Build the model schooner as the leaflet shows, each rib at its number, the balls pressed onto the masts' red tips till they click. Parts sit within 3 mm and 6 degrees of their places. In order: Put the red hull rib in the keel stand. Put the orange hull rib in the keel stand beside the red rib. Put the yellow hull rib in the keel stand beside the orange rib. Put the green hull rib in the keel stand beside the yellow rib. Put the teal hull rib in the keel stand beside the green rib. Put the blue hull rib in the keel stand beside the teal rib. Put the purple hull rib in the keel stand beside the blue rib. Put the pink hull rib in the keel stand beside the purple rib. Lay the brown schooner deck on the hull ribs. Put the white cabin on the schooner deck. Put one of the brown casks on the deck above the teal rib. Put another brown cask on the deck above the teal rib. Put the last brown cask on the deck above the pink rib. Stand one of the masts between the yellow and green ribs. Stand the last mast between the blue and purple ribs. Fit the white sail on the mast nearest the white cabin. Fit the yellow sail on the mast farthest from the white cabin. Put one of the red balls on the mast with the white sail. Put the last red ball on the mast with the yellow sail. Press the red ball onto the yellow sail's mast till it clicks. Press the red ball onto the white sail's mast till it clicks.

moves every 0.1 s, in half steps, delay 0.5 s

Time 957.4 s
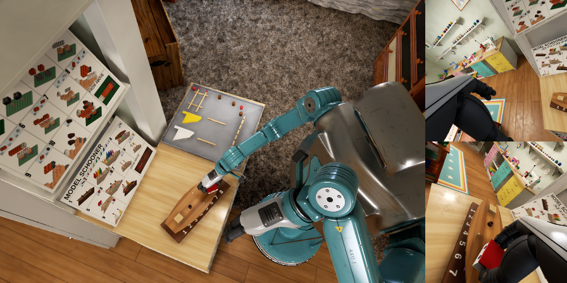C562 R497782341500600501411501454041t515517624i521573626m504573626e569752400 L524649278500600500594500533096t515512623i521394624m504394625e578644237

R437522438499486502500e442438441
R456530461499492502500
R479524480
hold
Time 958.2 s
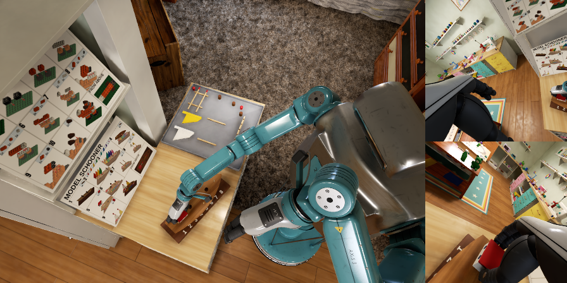C562 R467784312500600501433501426041t515517624i521573626m504573626e537731374 L524649278500600500594500533096t515512623i521394624m504394625e578644237

R494510499491494499500
R496510500
R498508499497498501500
hold
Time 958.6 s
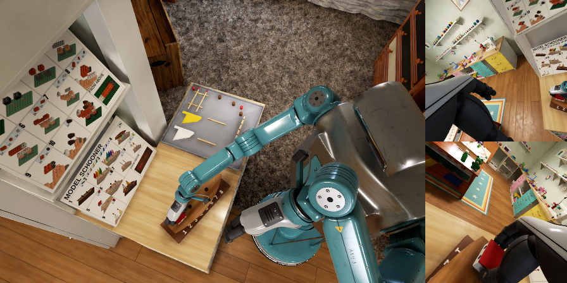C562 R465785311500600501433500426041t515517624i521573626m504573626e537730372 L524649278500600500594500533096t515512623i521394624m504394625e578644237

hold
hold
hold
hold
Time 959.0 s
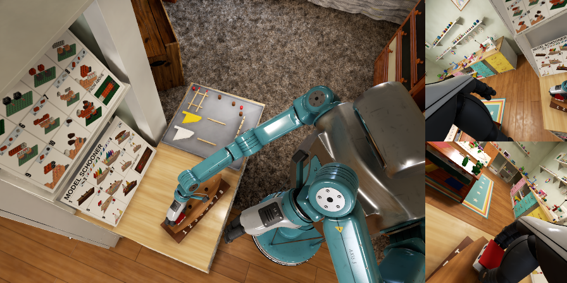C562 R464787311500600497435498424041t515517624i521573626m504573626e537730372 L524649278500600500594500533096t515512623i521394624m504394625e578644237

R499502502
R499506502
R500508500
R501510498
R500514500
R500516500
R500510500t499514498
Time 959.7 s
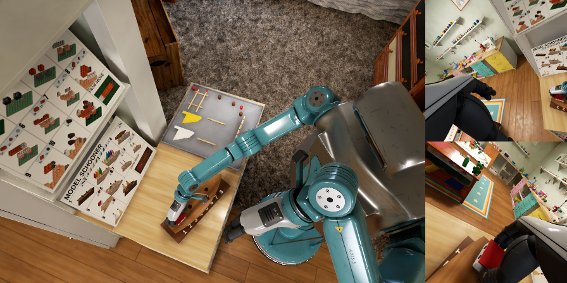C562 R464788311500600497436497424041t515517624i521573626m504573626e537730372 L524649278500600500594500533096t515512623i521394624m504394625e578644237

hold
hold
Rt500511499i500494499m500496499
Rt500504500i500498500m500498500
